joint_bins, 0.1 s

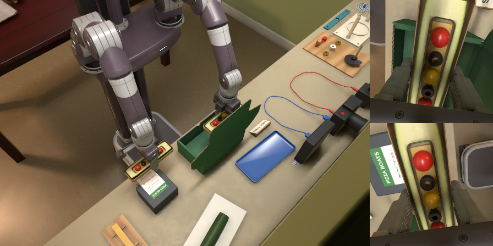R joints 11 43 10 100 0 26 -101, 464 -269 992, 0 0 -100, -100 0 0, 56. L joints -13 49 14 82 0 36 -76, 514 82 989, 0 0 -100, 100 1 0, 56. Torso joints 839. Base. Camera 935 -500 1985, -42 37 -83, 67 74 -1

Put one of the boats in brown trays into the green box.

128 128 128 128 128 128 128 137 122 136 125 118 128 133 134 138 128 128 128 128
